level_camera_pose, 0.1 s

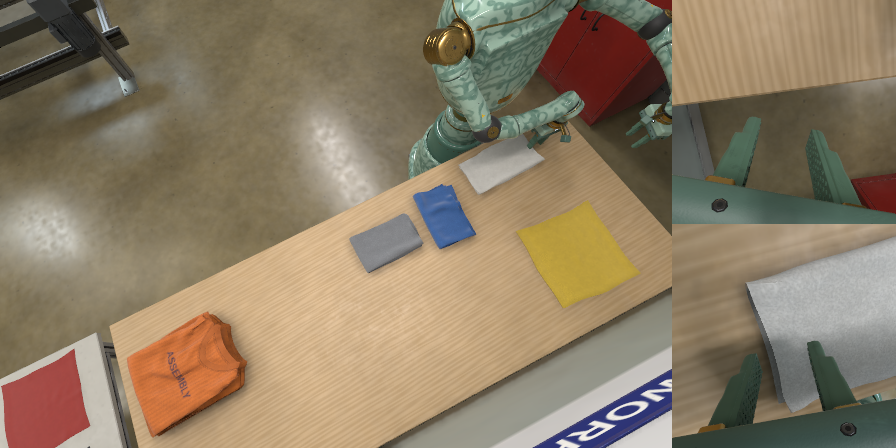R 654 1335 821, -14 99 -7, -89 -16 -42, 41. L 944 1247 764, -17 99 -2, -10 0 100, 41. Base. Camera 2189, -9 93 36, 100 9 0
R664834455486599493411484458041 L736812441483599498490500600041 B500500500

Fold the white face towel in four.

R663838455486599492411484458041
